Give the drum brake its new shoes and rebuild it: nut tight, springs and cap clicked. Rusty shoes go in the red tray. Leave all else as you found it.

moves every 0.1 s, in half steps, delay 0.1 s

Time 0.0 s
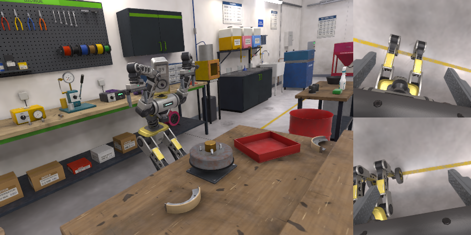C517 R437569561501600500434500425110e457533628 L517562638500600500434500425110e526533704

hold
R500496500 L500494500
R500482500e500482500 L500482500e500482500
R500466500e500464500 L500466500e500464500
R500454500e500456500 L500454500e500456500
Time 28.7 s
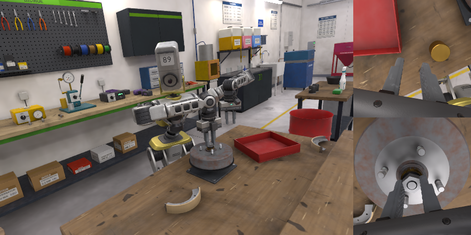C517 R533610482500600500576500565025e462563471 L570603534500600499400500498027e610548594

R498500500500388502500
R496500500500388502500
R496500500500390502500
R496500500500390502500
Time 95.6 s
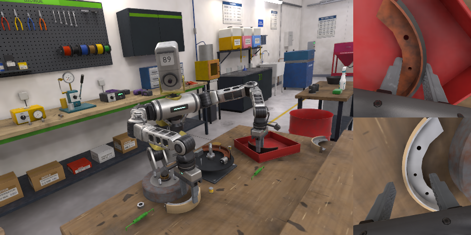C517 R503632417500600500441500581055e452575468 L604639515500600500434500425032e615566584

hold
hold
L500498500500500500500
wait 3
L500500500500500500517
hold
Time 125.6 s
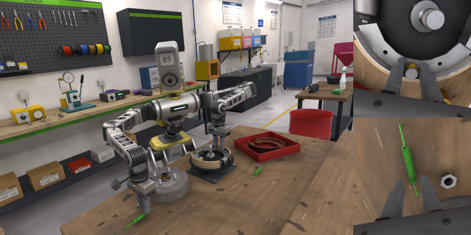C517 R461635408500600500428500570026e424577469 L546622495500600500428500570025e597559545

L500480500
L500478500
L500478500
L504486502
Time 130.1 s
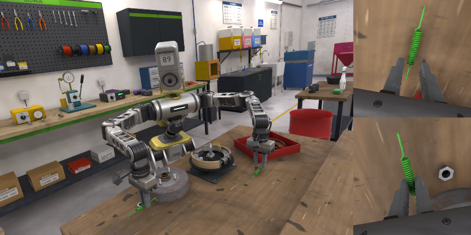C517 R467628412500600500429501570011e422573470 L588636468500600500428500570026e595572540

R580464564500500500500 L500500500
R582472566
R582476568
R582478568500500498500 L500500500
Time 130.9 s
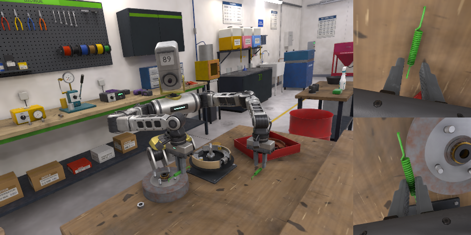C517 R502616442501600499429501570011e436566468 L588636468500600500428500570026e595572540

R582486568498500498500e558480502
R584492568
R584494568
R584498568
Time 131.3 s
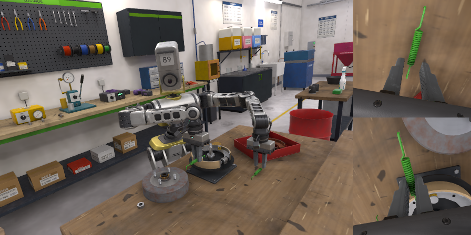C517 R520613457501600498429502570011e451563469 L588636468500600500428500570026e595572540

R584500568
R578504564500500498500
R570508558
R549514539
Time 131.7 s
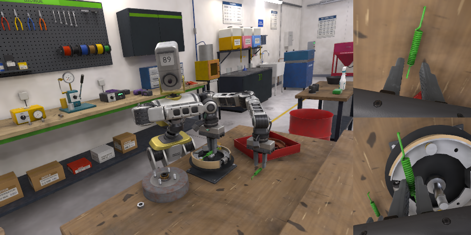C517 R538614472501600498429502570011e467563473 L588636468500600500428500570026e595572540

R527518521
R510512508
R502504502
hold
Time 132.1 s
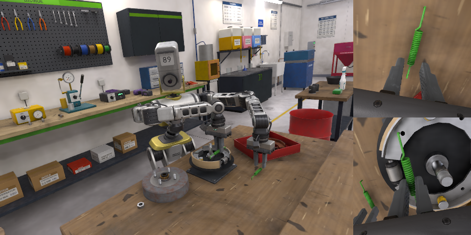C517 R543617476502600498429503570011e470564474 L588636468500600500428500570026e595572540

hold
R500508500
R498516502
R498520502
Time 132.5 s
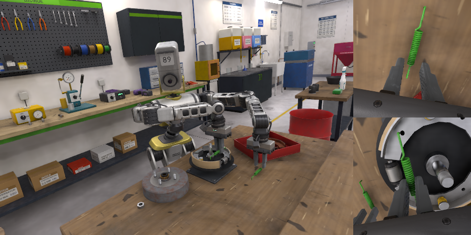C517 R543618476502600498429503570011e470565474 L588636468500600500428500570026e595572540

R500520500
R500520500
R500518500
hold
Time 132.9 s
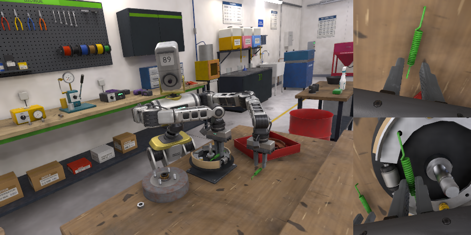C517 R543623476502600498429503570011e470567473 L588636468500600500428500570026e595572540

R500504500
R500500500
hold
R500500500
R500508500
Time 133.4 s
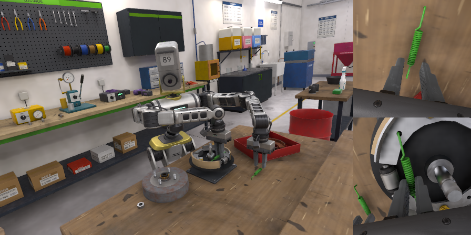C517 R543623476502600498429503570011e470567473 L588636468500600500428500570026e595572540

R500516500
R500520500
R500524500
R500524500500500500500
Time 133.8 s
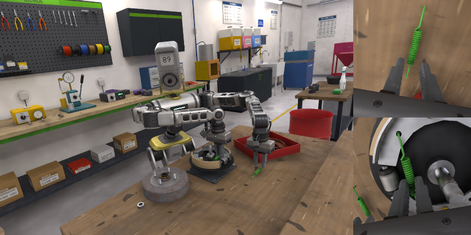C517 R543624476502600497429504570011e470568473 L588635469500600500428500570026e595572540

hold
R500520500
R500514500
R500508500
R500502500
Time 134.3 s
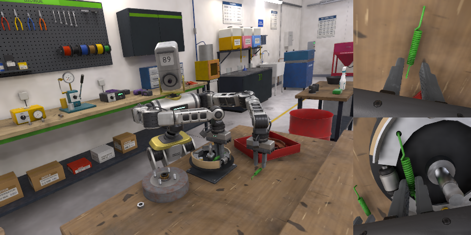C517 R543624476503600497429504570011e470568473 L588636468500600500428500570026e595572540

hold
hold
R500502500500500500510
R500502500500500500505
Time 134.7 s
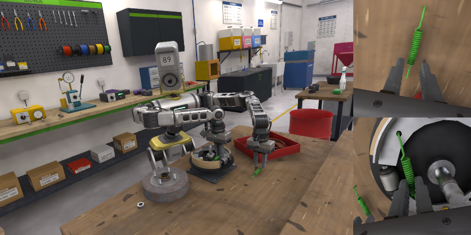C517 R543624477502600497429503570021e470568473 L588636468500600500428500570026e595572540

hold
hold
R500496500
R500488500
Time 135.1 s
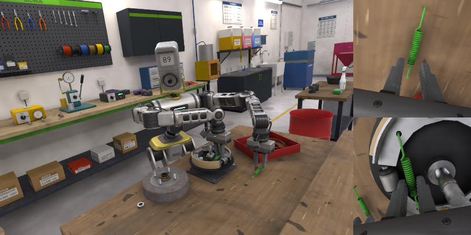C517 R543624476502600497429503570016e470568473 L588636468500600500428500570026e595572540

R500482500
R500482500
R496486498502500502500
R492492494
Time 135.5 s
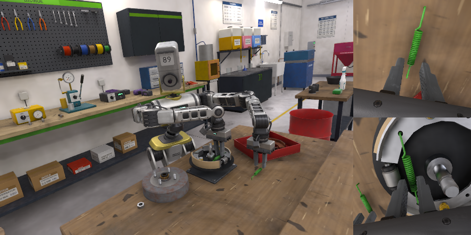C517 R543621476502600498429503570016e470566473 L588636468500600500428500570026e595572540

R490498490502500502500
R490500490504500502500
R492500494
hold
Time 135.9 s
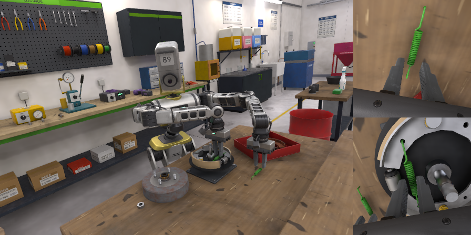C517 R541620474501600500429501570016e469566473 L588636468500600500428500570026e595572540

hold
R500500500500500502484
hold
hold
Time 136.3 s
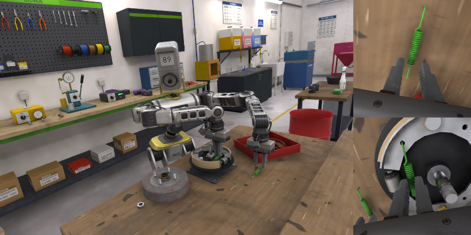C517 R541620474500600500429500570000e469566473 L588636468500600500428500570026e595572540

hold
R500502500
R500508500
R500514500
R500520500
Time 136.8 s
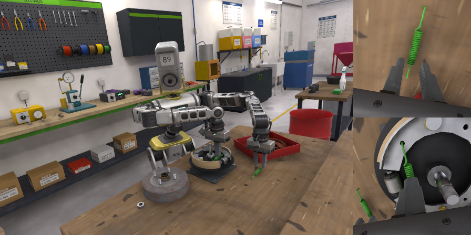C517 R541621474500600500429500570000e469567473 L588636468500600500428500570026e595572540

R500528500
R500534500
R500542500
hold
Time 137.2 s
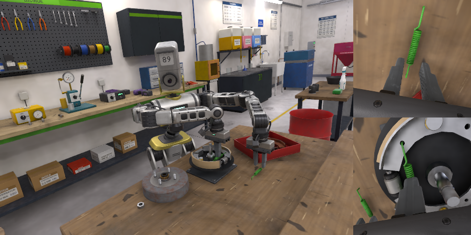C517 R541622474501600499429502570000e469567473 L588635469500600500428500570026e595572540

hold
R500530500
R500518500
R500506500
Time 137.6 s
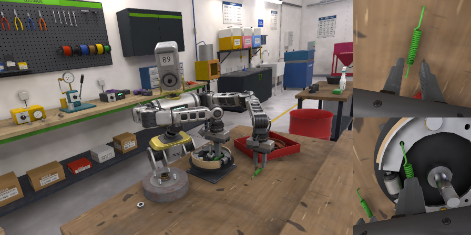C517 R541622474500600499429501570000e469567473 L588636469500600500428500570026e595572540

R500496500
R500494500
hold
hold
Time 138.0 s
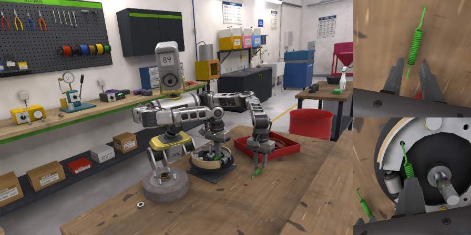C517 R541621474500600500429500570000e469567473 L588636468500600500428500570026e595572540

hold
R500486500 L494508492
R500470500 L488518484
R500444500 L490524486
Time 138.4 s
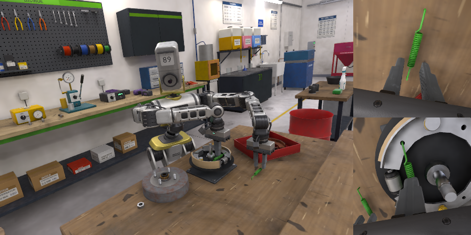C517 R541618474500600500429500570000e469565473 L587637467500600500428500570026e594573538

R500420498 L496526494
R498404500 L498518498
R490406496502498498500 L500508498500502498483
R459444479504492496500
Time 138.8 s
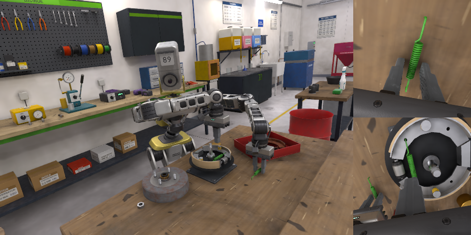C517 R540598474501600500428500570000e469556475 L586641466500600500429500570017e593575537

R425488462508486492500e417502474 L500500500500500500500
R409514453510482490500
R409524455510482492528 L498498500
R411526455512482492500 L500490500
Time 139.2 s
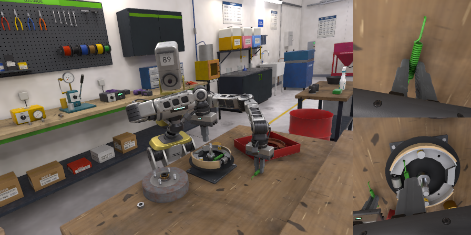C517 R522599465506600507421501561019e449560470 L586641466500600500429500570012e593575537

R409526455512482492500 L500478500
R407524455512482494500 L492464504
R409524455512482494500 L478452509500500500494
R409524455512484494500 L457442519500500500494e508458514
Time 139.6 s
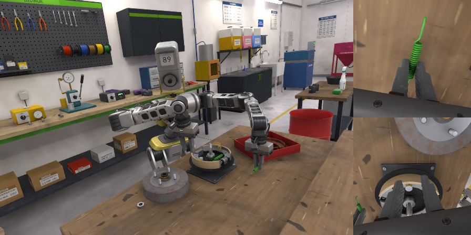C517 R502604455510598518413500549028e431567469 L584634466500600500429500570011e593572538

R409526457512484494500 L437438528502500500494
R409528457514480494500 L427436534
R413532459514478494500 L427438534
R427546466510484496500 L425440534
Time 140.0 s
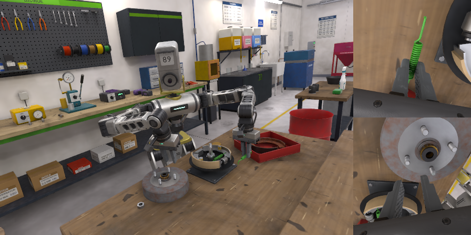C517 R482610445512595530407500536028e419573471 L569620473500600500429500570011e594562541

R445558474504492498500 L423442536
R468552483 L421444536
R488536492e494506502 L421448536e480460497
R498518498500500502500 L417456538
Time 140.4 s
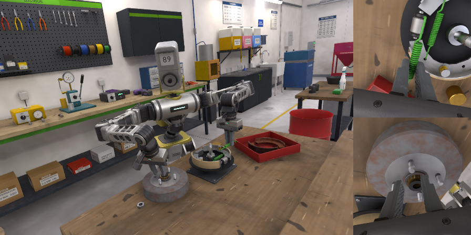C517 R475621441512594532406500533028e415577472 L552608481500600500429500570011e591555541

L415464538
R500500500500500500500 L413486537502500502500
L417512538
L439544528e482506483
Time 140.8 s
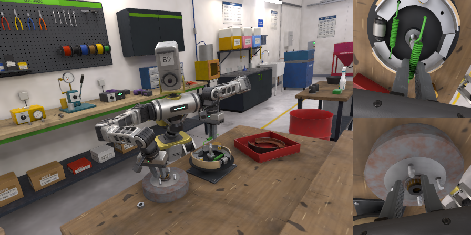C517 R474622441511594532406500533028e415577472 L533604489500600501429499570011e586551538

L466564515
L484558508
L492538504
L496518502
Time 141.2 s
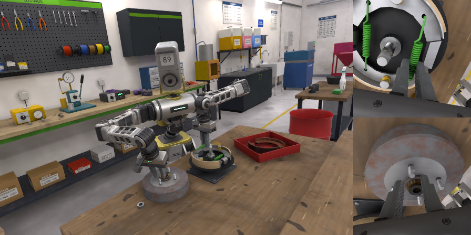C517 R474622441511594532406500533028e415577472 L528616491500600501429499570011e585555535

hold
hold
hold
L500506500496498498500
L500514500492498496500
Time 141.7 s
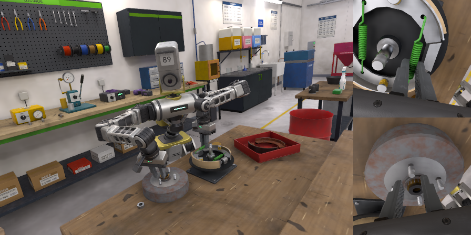C517 R474622441511594532406500533028e415577472 L528617491500600501428499570011e585555535

L500520500
L500522500
L500522500
L498518500
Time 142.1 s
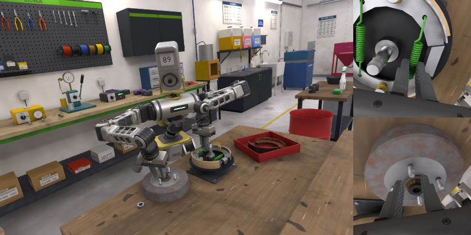C517 R474622441511594532406500533028e415577472 L528621491502600498428503569011e585557534

L500510500
hold
hold
L500500500
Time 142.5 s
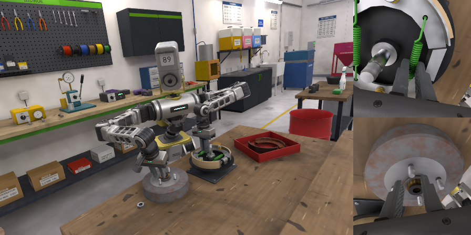C517 R474622441511594532406500533028e415577472 L528623491501600498428503569011e585557534

hold
L500506500
L500512500
hold
L500504500500500500510
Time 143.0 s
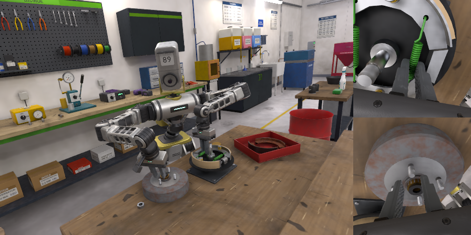C517 R474622441511594532406500533028e415577472 L528624491502600498428503569011e585558534

L500504500500500500505
L500500500
L498490500
L500484500
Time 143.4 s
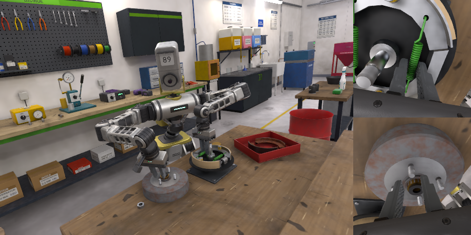C517 R474622441511594532406500533028e415577472 L527624491502600498428503569016e585558534

L500482500e498484504
L500482500
L496488496
L494496492502500502500
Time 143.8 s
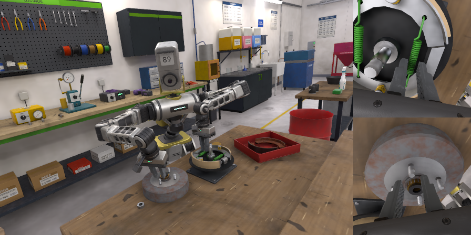C517 R474622441511594532406500533028e415577472 L527620491502600498428503569016e584555534

L490500492504500504500
L490500492
hold
hold
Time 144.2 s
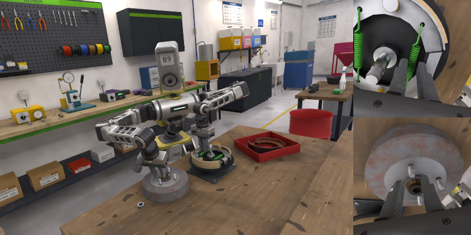C517 R474622441511594532406500533028e415577472 L526620489500600500428500569016e583556533

hold
L500500500500500500484
hold
hold
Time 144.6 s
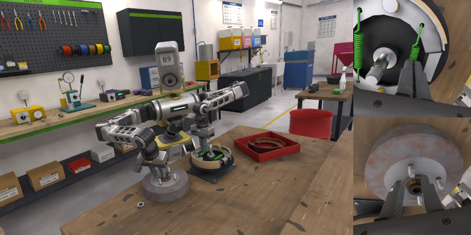C517 R474622441511594532406500533028e415577472 L526620489500600500428500569000e583556533

hold
L500502500
L500510500
L500518500
L500522500
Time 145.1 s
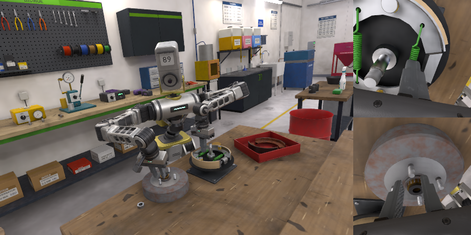C517 R474621441511594532406500533028e415576472 L526621489500600499428500569000e583557533

L500530500
L500538500
L500542500
hold
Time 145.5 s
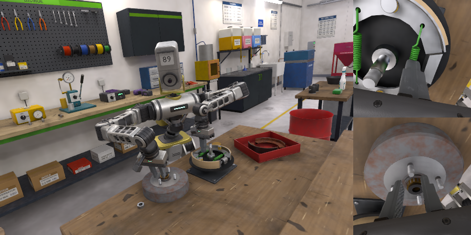C517 R474621442511594532406500533028e415576472 L525622489501600499428501569000e583557532

L500536500
L500524500
L500512500
L500498500
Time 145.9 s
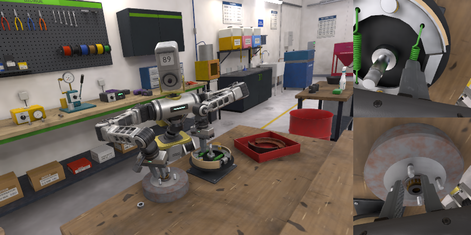C517 R474622441511594532406500533028e415577472 L525622489500600500428501569000e583557532

L500494500
L500494500
hold
hold
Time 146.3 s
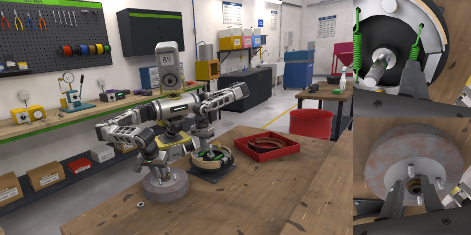C517 R474621441511594532406500533028e415577472 L525621490500600500428500569000e583557533

hold
L502486498
L500468498e498480506
L496440498e492466508
L484428494500498502500e482464503
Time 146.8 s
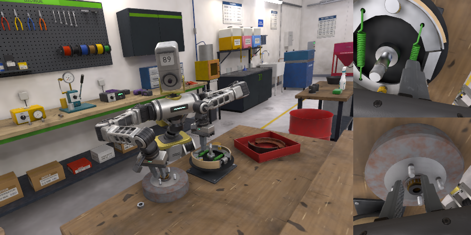C517 R474622441511594532406500533028e415577472 L526616489500600500428500569000e582553534

L453460473494488508500
L421504454486476512500
L406528443482472513500
L404534443482472513528e435512464
